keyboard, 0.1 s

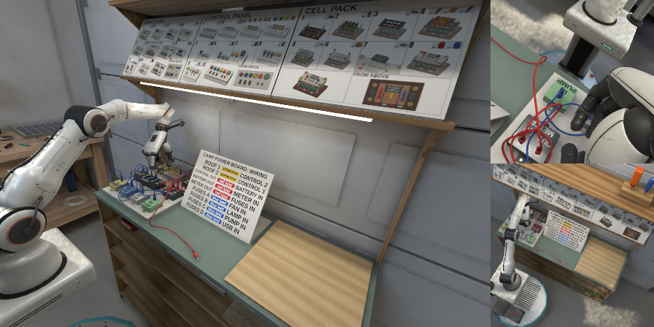R -376 507 1018, 24 97 7, -46 18 -87, 9, tips 24 45 155, 25 89 156, 9 62 105, -14 57 94, -31 55 85. Base. Camera 662, 3 40 91, 100 -6 0

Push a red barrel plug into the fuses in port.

> d4 r6 s5 i3 e3 j5 x1
